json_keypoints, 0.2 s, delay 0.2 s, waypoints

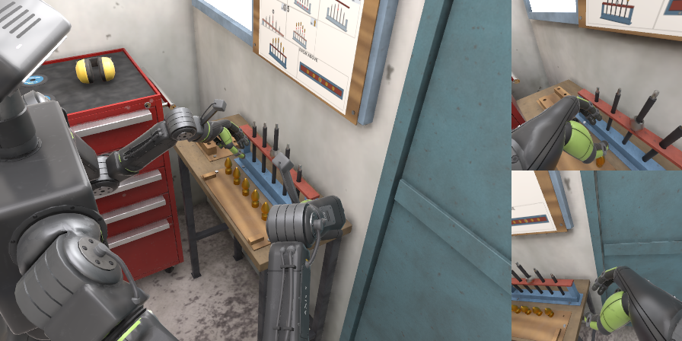R 476 -137 239, 12 67 -74, 98 -18 0, 40, tips 15 19 124, 24 75 125, 6 74 125, -10 40 66, -22 39 60. L 522 236 153, 55 -35 -76, -54 -84 0, 37, tips 15 -21 124, 24 -73 125, 6 -73 125, -10 -40 66, -21 -39 60. Base. Camera 78 -614 818, 39 69 -61, 87 -49 1
{"right": {"points": [461.2, -216.5, 327.3, 446.3, -131.0, 239.1, 505.6, -142.0, 239.0], "thumb": [15.5, 18.9, 124.2], "index": [23.9, 74.5, 124.9], "middle": [6.3, 74.0, 124.8], "ring": [-9.7, 40.2, 66.1], "little": [-21.6, 38.6, 59.8]}, "left": {"points": [456.2, 278.0, 244.3, 506.8, 212.1, 153.2, 537.7, 260.2, 153.4], "thumb": [14.9, -20.8, 124.3], "index": [24.0, -72.9, 125.3], "middle": [6.1, -73.0, 125.4], "ring": [-9.8, -39.7, 65.9], "little": [-21.3, -38.7, 59.5]}, "base": [0.0, 0.0, 0.000]}

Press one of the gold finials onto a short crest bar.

{"right": {"points": [461.2, -217.2, 326.9, 445.9, -131.7, 238.7, 505.9, -142.8, 238.6], "thumb": [15.6, 18.8, 124.3], "index": [23.9, 74.6, 124.9], "middle": [6.3, 74.0, 124.7], "ring": [-9.7, 40.2, 66.2], "little": [-21.4, 38.6, 59.9]}, "left": {"points": [435.1, 351.6, 201.5, 484.2, 284.5, 110.3, 516.1, 332.5, 110.4], "thumb": [14.9, -20.9, 124.3], "index": [24.0, -73.5, 125.7], "middle": [6.8, -73.4, 125.4], "ring": [-9.8, -39.7, 66.1], "little": [-21.0, -38.7, 59.5]}, "base": [0.2, 0.1, 0.000]}
